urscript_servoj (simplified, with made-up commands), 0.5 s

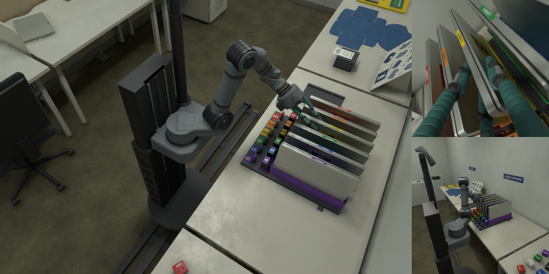R joints -36 -29 11 132 -103 58 -61, 551 326 210, 85 0 -53, 0 -100 0, 31. Torso joints 681. Base. Camera 591 -631 1192, -33 51 -79, 84 54 0
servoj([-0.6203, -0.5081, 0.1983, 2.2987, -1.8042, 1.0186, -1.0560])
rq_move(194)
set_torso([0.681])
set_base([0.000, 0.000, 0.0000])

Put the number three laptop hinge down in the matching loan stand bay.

servoj([-0.6219, -0.5053, 0.1936, 2.2970, -1.7793, 1.0037, -1.0700])
rq_move(136)
set_base([0.000, 0.000, -0.0001])
